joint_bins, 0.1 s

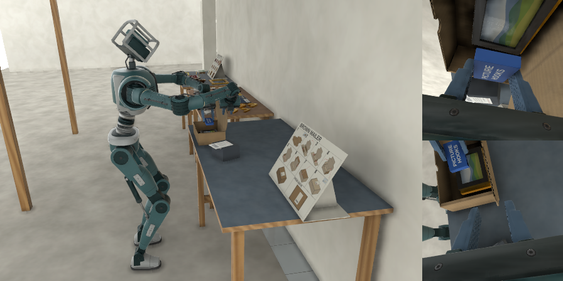R joints 83 47 -75 75 120 -80 -64, 546 -192 1041, -1 65 -76, 100 0 -1, 34. L joints 83 33 -92 100 94 -57 -22, 463 7 944, 4 -51 -86, 100 8 0, 49. Torso joints 408. Base. Camera 196 -2062 1567, 13 93 -34, 99 -14 -2

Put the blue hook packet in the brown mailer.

128 128 128 128 128 128 128 80 122 126 126 123 125 131 123 99 128 128 128 128
